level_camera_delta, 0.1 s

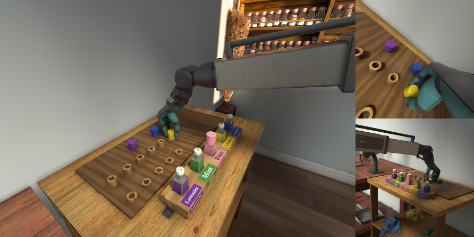R -36 335 533, 15 98 -12, -78 19 60, 26, tips 15 22 123, 24 63 123, 6 64 123, -9 31 78, -18 32 70. Camera 367, -1 46 89, 100 2 0

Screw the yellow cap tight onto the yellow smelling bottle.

R500500500500500500483t501512498i500498500m500495499r500500497l501500499
